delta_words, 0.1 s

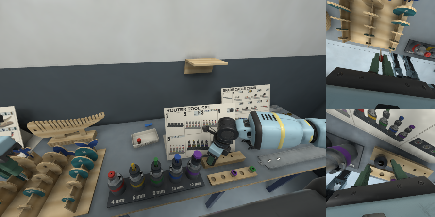R 252 521 304, 0 100 1, 70 0 71, 58. L -437 331 151, -1 100 0, 99 1 17, 10. Base. Head -10 36. Camera 606, 0 58 81, 100 0 0

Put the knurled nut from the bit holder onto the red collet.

R down 23 L right 0 close 10 B500500500
